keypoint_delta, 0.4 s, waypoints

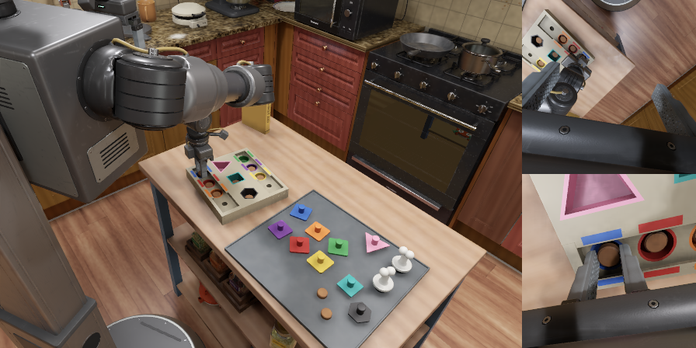R -182 793 969, 0 100 0, 54 0 -84, 26. L -326 341 859, 0 100 0, -92 0 38, 110. Base. Camera 832, 2 64 77, 100 -2 0

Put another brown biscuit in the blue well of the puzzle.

R500500500497500505503500495 L500500500 B500500500
